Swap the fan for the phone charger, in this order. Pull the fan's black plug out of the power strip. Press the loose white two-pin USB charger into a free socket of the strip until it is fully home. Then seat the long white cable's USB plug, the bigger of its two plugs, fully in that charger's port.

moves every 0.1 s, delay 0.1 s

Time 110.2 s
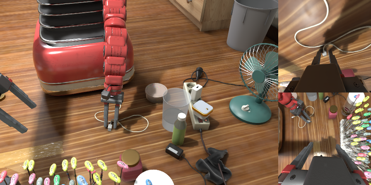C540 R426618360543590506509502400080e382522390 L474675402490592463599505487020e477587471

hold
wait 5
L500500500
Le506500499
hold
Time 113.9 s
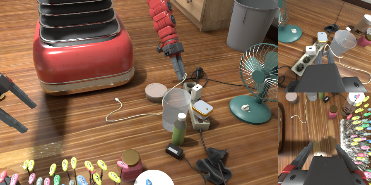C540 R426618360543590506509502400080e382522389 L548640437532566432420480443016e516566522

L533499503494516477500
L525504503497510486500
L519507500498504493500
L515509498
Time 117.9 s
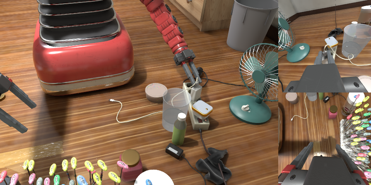C540 R426618360543590506509502400080e382523389 L563647437537551422409506460016e510581519

L503503499
L501504501
L501504501
L501505501
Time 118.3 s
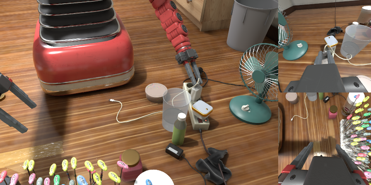C540 R426618360543590506509502400080e382523389 L563647437533555424408500460016e517577518

L501506501
L501507501
L501508501
L501508501
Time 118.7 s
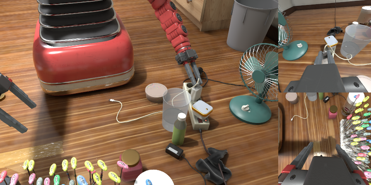C540 R426618360543590506509502400080e382523389 L563647437533555423408500460016e516577518

L501509501
L501509501
L501508501
L501508501
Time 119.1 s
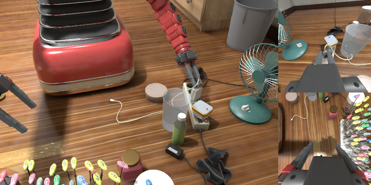C540 R426618360543590506509502400080e382523389 L563649437533554423408500460016e516578517

L501508501
L500500500500500500500
L501500500501500500500
hold
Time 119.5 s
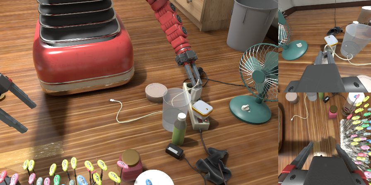C540 R426618360543590506509502400080e382523389 L563649437533554423408499460016e515579517

hold
L500500500
hold
L500500500501499500516
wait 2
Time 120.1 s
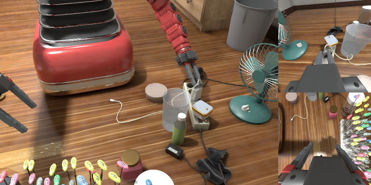C540 R426618360543590506509502400080e382522389 L563649437533555423408499460016e516578517

L500500500501500500500
hold
hold
L500499501
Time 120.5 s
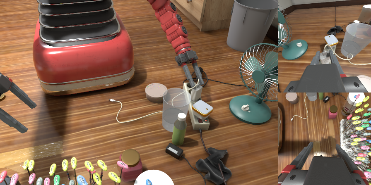C540 R426618360543590506509502400080e382522390 L563649437533556424408500460032e516578517

L499496505
L497492510
L495487515
L493483518500500500506
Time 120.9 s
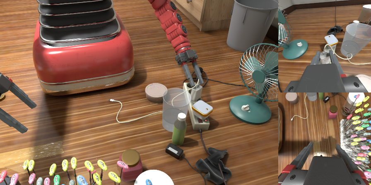C540 R426618360543590506509502400080e382522390 L563648438533556424409500460032e516577519

L491479520501500500500
L490477524504500501500
L490481521504500502500
L493488512503501502500
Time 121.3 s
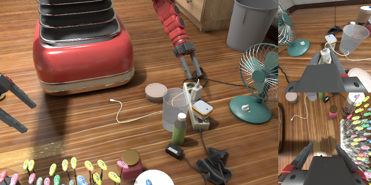C540 R426618360543590506509502400080e382523389 L560642445534558426409501459038e516571528

Le498496504
hold
hold
Le493504500
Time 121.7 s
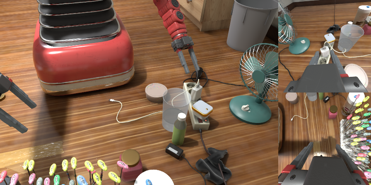C540 R426618360543590506509502400080e382523389 L558639448532560427408500460038e516566531

hold
Le491507499
hold
Le489508499
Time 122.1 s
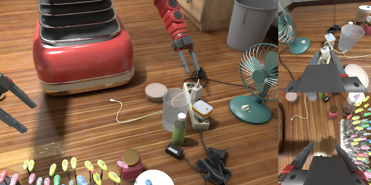C540 R426618360543590506509502400080e382522389 L559639448532560427408500460038e514568531

hold
Le486510497
Le485511496
Le482512495
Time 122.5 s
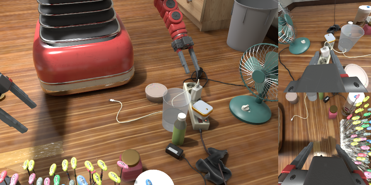C540 R426618360543590506509502400080e382522390 L559639448532560427408500460038e511570530

Le483512494
Le482513492
L499496503501500500508e484509495
L496487515504500501500e493489510
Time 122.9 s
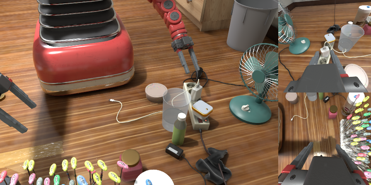C540 R426618360543590506509502400080e382522389 L558639448532560427408500460038e505574528

L491478525507500503512e499471522
L489476526508501503500e501465524
L489481519506501503500e498475516
L494489510
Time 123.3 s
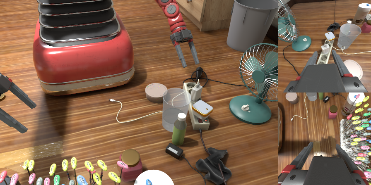C540 R426618360543590506509502400080e382522389 L556633454531566431409501459050e503568533

hold
L499498501
hold
L499499500500500500500
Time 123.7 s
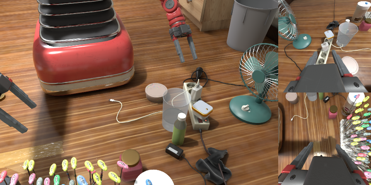C540 R426618360543590506509502400080e382523389 L555631457530568433408501460050e502565535

hold
L500499500
hold
hold
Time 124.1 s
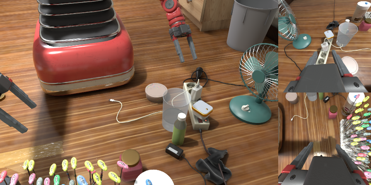C540 R426618360543590506509502400080e382523389 L555631457530568433408501460050e502564535

hold
hold
hold
hold
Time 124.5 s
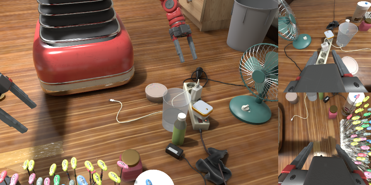C540 R426618360543590506509502400080e382523389 L555631457530568433408501460050e502564535

hold
hold
hold
hold
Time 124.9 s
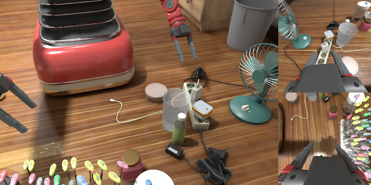C540 R426618360543590506509502400080e382522389 L555631457530568433408501460050e502564535

done
